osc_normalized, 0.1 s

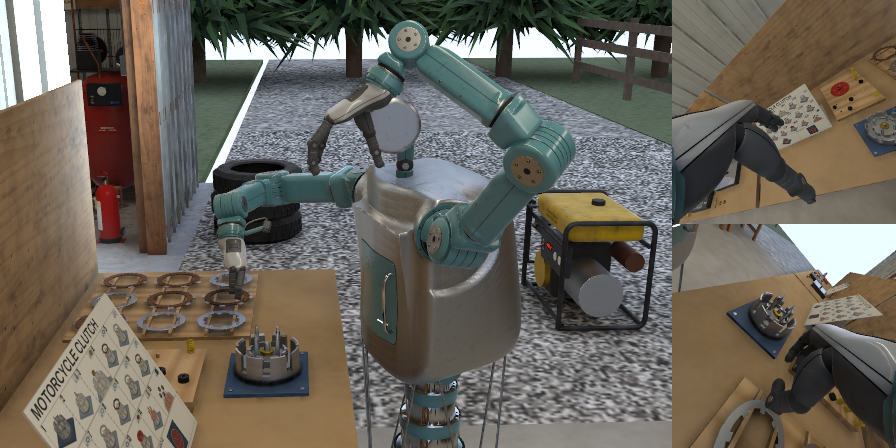R 428 -141 100, 3 6 -100, 23 97 6, 19, tips 17 23 106, 17 71 108, 6 43 74. L 325 306 496, 0 0 -100, -100 0 0, 96, tips 15 12 123, 21 -106 124, 4 -106 125. Base. Camera 777 1563 776, -31 -91 -28, -95 33 0

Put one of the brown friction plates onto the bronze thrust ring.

[0.007, -0.149, -0.030, 0.004, 0.004, -0.032, 0.60, 0.000, 0.000, 0.000, 0.000, 0.000, 0.000, 0.000, 0.000, 0.000, 0.000, 0.000, 0.000, 0.000, 0.000, 0.000, -1.00, 0.000, 0.000, 0.000, 0.000, 0.000, 0.000, 0.000, 0.000, 0.000, 0.000, 0.000, 0.000]
